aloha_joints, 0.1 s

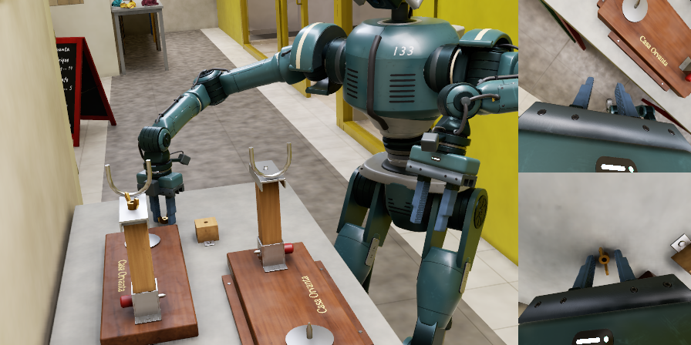R joints 48 68 -61 90 75 -79 8, 439 -430 833, 0 0 -100, -20 98 0, 36. L joints 110 71 -109 122 81 -71 -137, 443 288 1006, 35 -6 -94, -17 -98 0, 40. Torso joints 408. Base. Camera 1373 740 1477, -70 -63 -34, -65 76 -6
[1.922, 1.246, -1.906, 2.137, 1.422, -1.240, -2.399, 0.36, 0.841, 1.186, -1.072, 1.571, 1.311, -1.384, 0.144, 0.33, 0.408, 0.000, 0.000, 0.000]

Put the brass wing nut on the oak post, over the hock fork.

[1.922, 1.246, -1.906, 2.137, 1.422, -1.240, -2.399, 0.36, 0.842, 1.185, -1.071, 1.566, 1.311, -1.385, 0.141, 0.00, 0.408, 0.000, 0.000, 0.000]
